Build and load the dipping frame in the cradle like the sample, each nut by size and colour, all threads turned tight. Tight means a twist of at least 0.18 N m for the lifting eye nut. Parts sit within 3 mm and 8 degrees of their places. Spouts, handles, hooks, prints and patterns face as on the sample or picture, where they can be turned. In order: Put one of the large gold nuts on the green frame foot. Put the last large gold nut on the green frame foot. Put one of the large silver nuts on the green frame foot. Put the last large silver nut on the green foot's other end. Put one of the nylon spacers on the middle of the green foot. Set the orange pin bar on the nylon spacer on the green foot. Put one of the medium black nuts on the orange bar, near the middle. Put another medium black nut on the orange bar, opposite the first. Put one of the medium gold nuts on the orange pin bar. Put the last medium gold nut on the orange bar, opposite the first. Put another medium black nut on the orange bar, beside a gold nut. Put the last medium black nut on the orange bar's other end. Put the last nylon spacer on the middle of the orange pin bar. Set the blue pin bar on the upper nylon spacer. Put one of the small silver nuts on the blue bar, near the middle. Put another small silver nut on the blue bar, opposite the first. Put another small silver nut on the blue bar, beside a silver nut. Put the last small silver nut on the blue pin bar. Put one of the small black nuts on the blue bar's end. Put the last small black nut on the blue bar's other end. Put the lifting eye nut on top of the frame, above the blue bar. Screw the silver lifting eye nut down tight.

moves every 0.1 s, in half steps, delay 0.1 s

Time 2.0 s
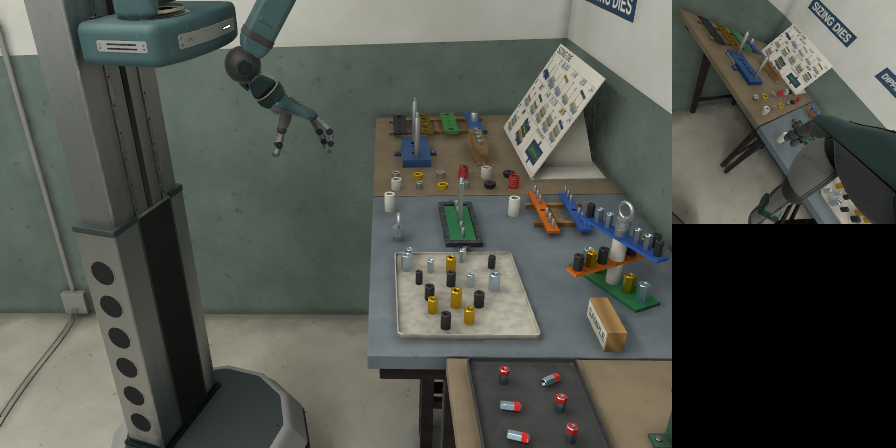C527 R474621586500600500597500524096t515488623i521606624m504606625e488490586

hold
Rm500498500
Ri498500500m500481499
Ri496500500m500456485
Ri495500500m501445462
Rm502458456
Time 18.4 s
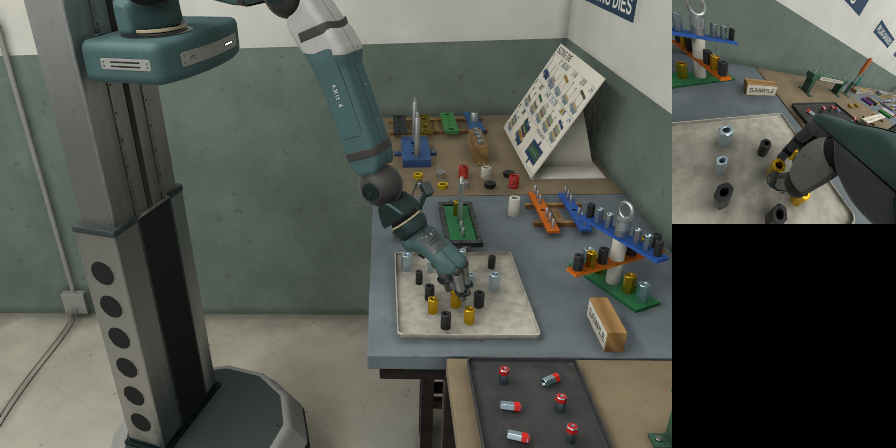C527 R547654485525595518557500418008t515530624i516562626m506544574e480527519

Rt500503499i500495498
Rt501508498i501492497m500500497
Rt501510497i501490497
R501490502t501510497i501492497m500500497
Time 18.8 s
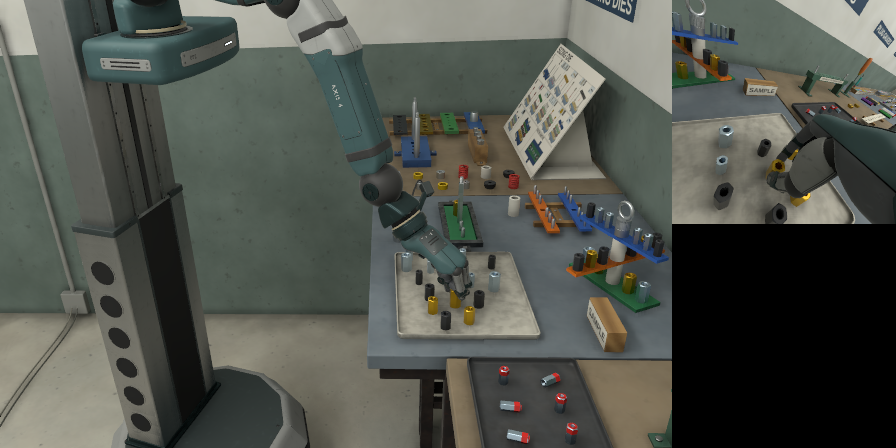C527 R547654485525595518557500418007t515530624i516560625m506544572e480527519

R501474504500498500500t501510497i501491497m500500497
R506456519500496500500m500500497
R510446548500492500500m500500497
R516448573500486500500m500500497
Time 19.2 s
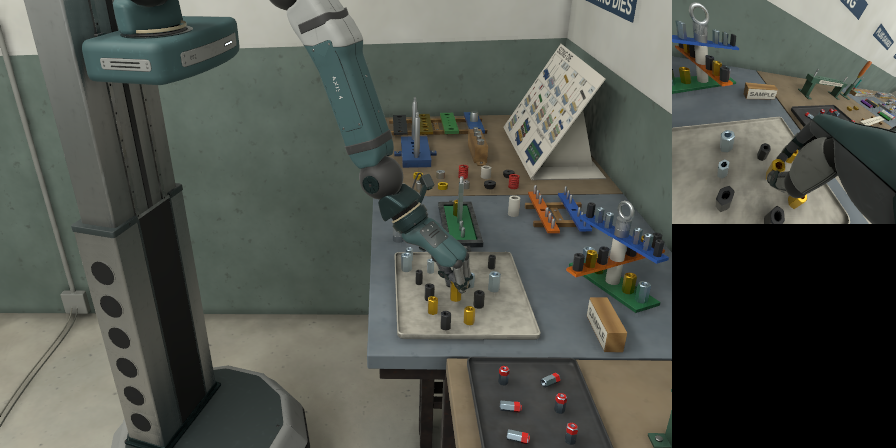C527 R547648487525595518558500419006t516531624i516560625m506544569e482518521

R520458593500482500500
R522472603500482500500m500500497
R524486609500480500500
R525500611500480500500m500500497
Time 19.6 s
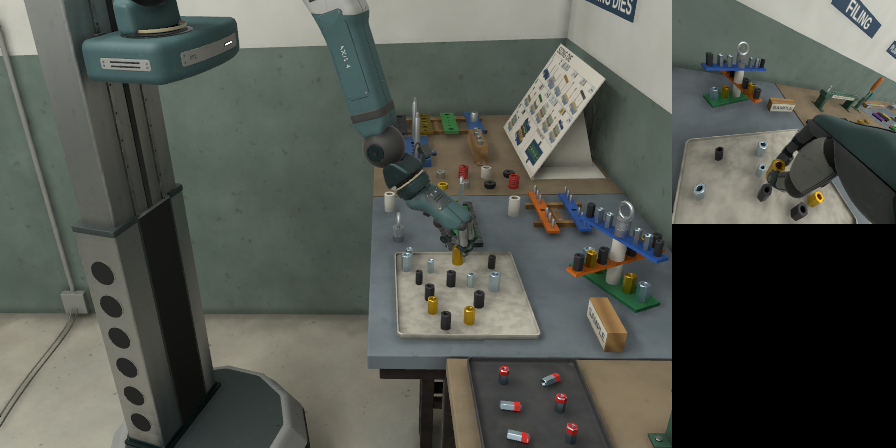C527 R551640506523595521568500426006t516531624i516560625m506544566e486510531

R526508613501480502500
R526512613501480502500
R526512613500480500500
R525512611500480500500
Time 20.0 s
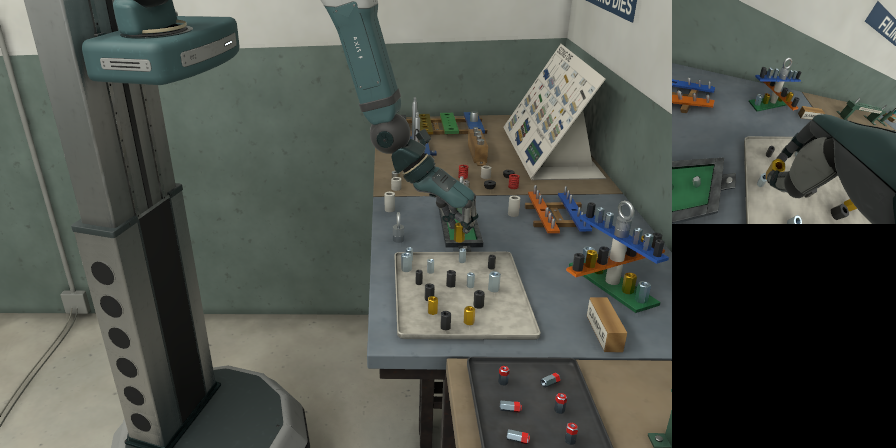C527 R556642528519595524578500437006t516531624i516560625m506544563e490511542

R525512611500480500500
R521512601500480500500
R516510584500484500500
R513506559502490499500
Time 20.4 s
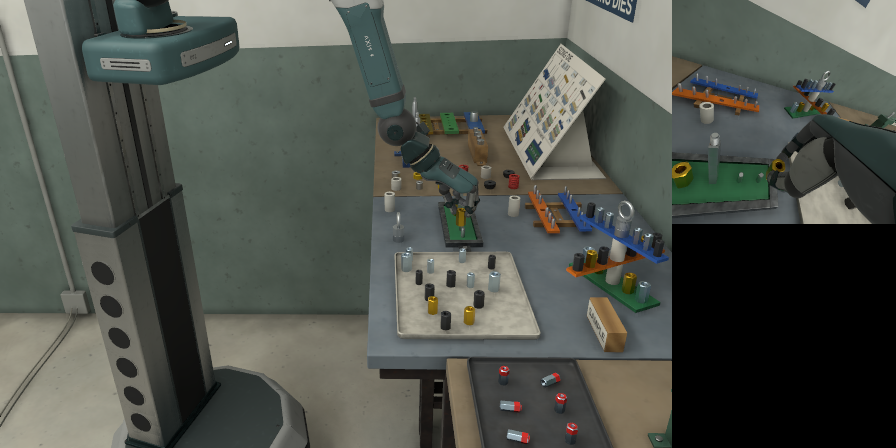C527 R560644547516595526585500448006t516531624i516560625m506544563e492514551

R508504536502494499500
R503502518
hold
hold
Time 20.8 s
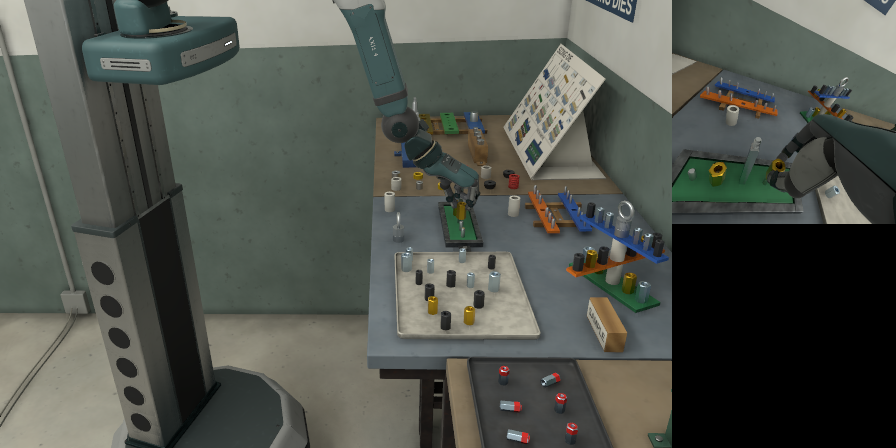C527 R562645556515595527588500452006t516531624i516560625m506544563e493515556

hold
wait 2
R502504499
R504510499
R502516499
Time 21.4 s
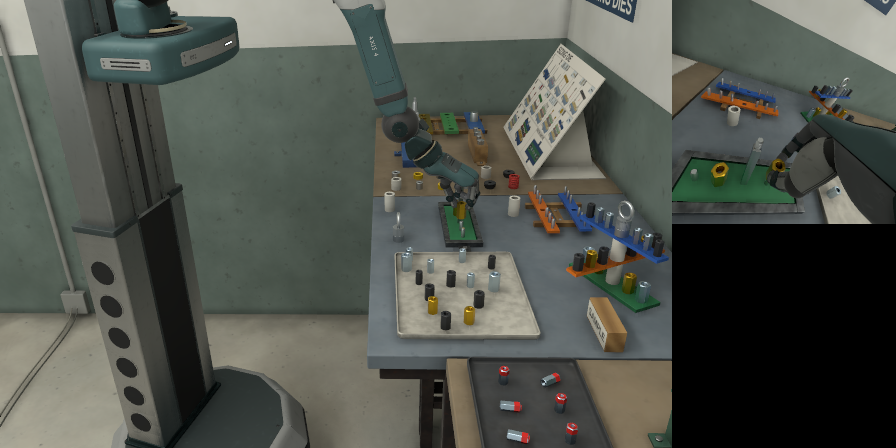C527 R562646556515595527588500452006t516531624i516560625m506544563e493516556

R502516499
R500522500
R500526500
R500524500
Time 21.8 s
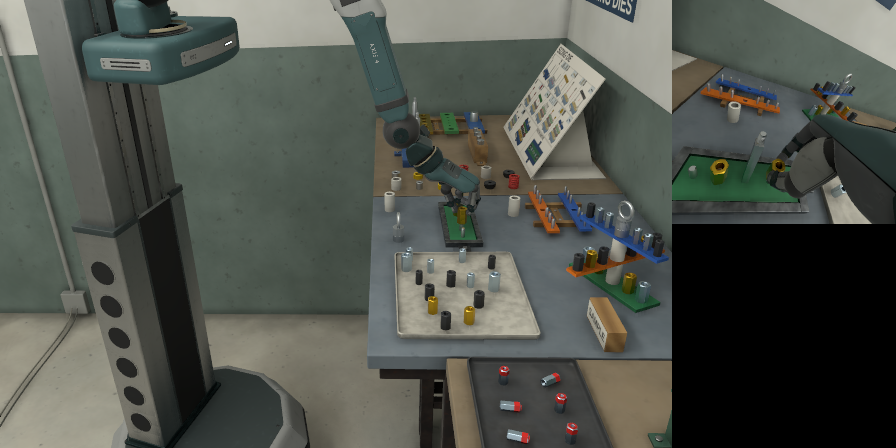C527 R562649556515595527588500452006t516531624i516560625m506544563e494519556

R497518499
R499508498
hold
R500500500
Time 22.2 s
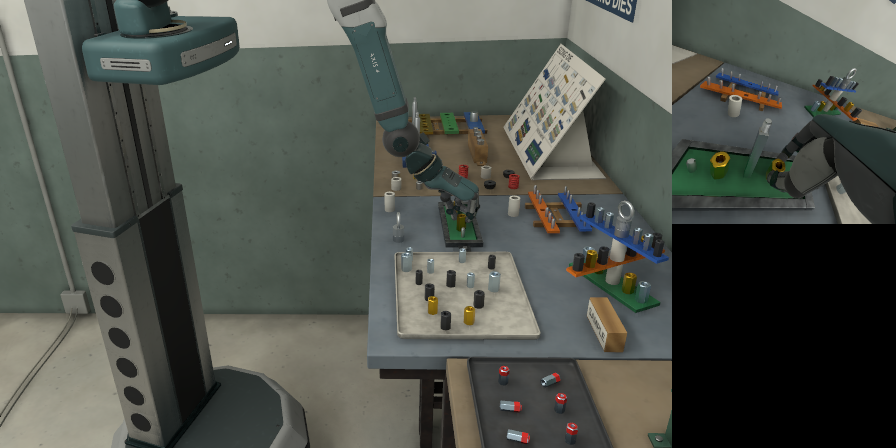C527 R562653556515595527588500452006t516531624i516560625m506544563e494523556

hold
Rt500507498i501493498m500501499
Rt500502500i500498500m500501500
Rt500499500i500501500m500499500
Rt500497500i500503500m500499501
R500500500t500495500i500505500
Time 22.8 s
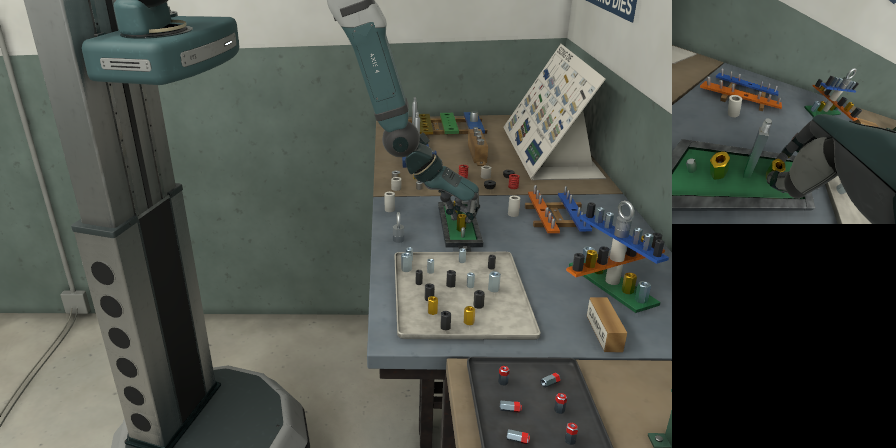C527 R562653556515595527588500452008t515530624i515561625m506545563e494523556

Rt500496500i500504500
Rt500498500i500504500m500500502
Rt500499500i500503500m500500506
R499496498m500500506
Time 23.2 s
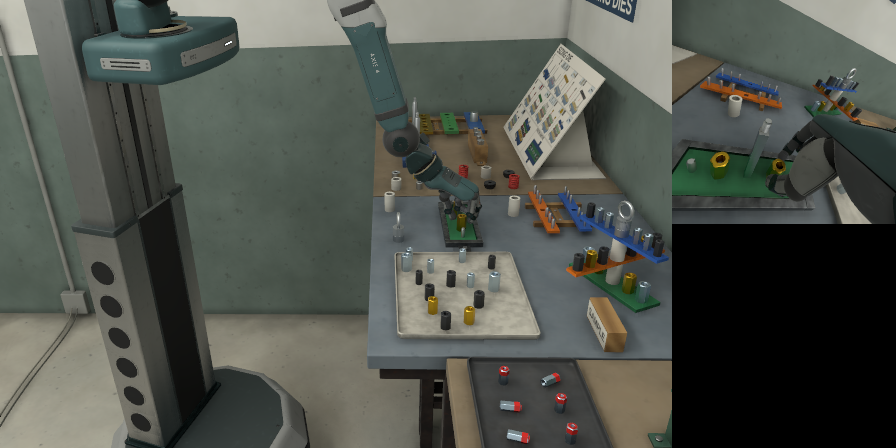C527 R562653556515595527588500452014t515526624i516567625m506544565e494523556

R499484496m500500506
R500472489498500501500m500500505
R504472462496502501500m500499503
R507480431493502503500m500500502
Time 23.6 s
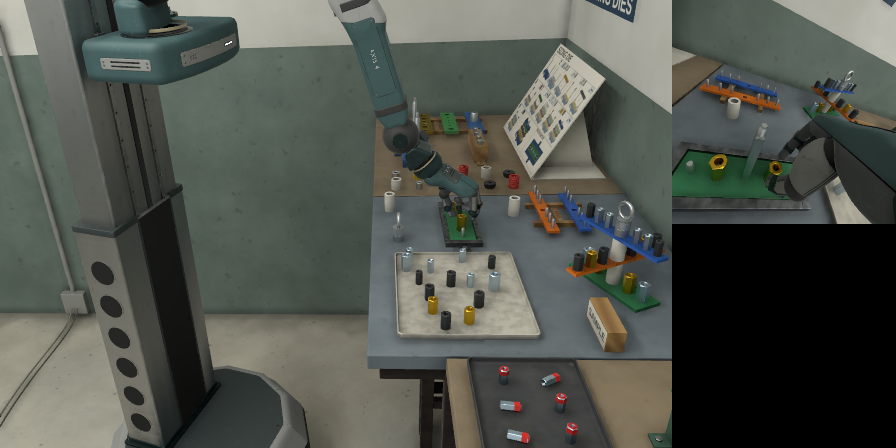C527 R562650555515595527588500452015t515525624i516568625m507543571e493520556

R506490407491504504500m500500502
R507496398489502504500
R508498396487502505500
R508500396488500507500
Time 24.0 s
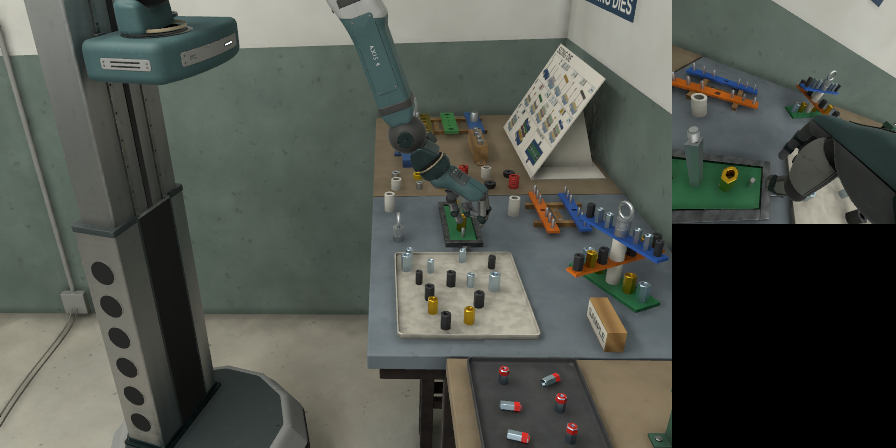C527 R564648538513597521587499450015t515525624i516568625m507543574e492519547

R507500394488500507500
R505502395488500507500
R507500394488500507500
R507500398490498506500
